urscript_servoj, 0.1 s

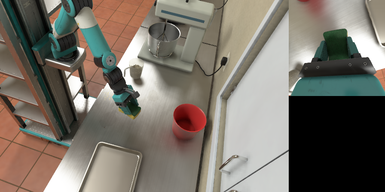R joints 27 29 121 -6 -4 168, 680 -302 119, 54 -16 -83, -24 -97 3, 53. Torso joints 737. Camera 840 -850 942, -12 61 -78, 95 30 9
servoj([0.4754, 0.5107, 2.1109, -0.1027, -0.0707, 2.9281])
rq_move(112)
set_torso([0.737])

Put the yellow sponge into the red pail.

servoj([0.4107, 0.5238, 1.9575, -0.0837, 0.0559, 2.9422])
rq_move(118)
